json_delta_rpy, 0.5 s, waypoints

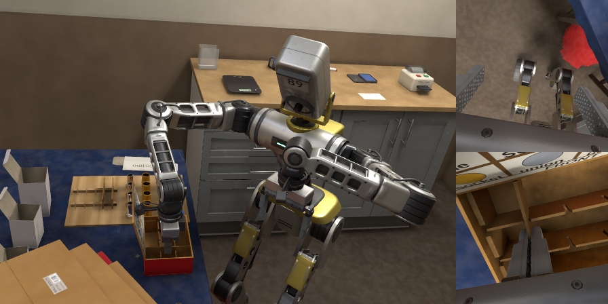R 475 -147 53, 0 0 -100, -68 -73 0, 2. L 376 147 263, 0 0 -100, 0 -100 0, 110. Base. Camera 1248 521 995, -72 -47 -50, -59 80 11

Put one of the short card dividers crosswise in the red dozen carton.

{"right": {"position": {"x": 0.3, "y": -0.1, "z": -13.1}, "rotation": {"roll": 0.0, "pitch": -0.1, "yaw": 0.0}, "grip": 0.13}, "base": {"forward": -0.2, "left": 0.0, "turn_left": 0.0}}
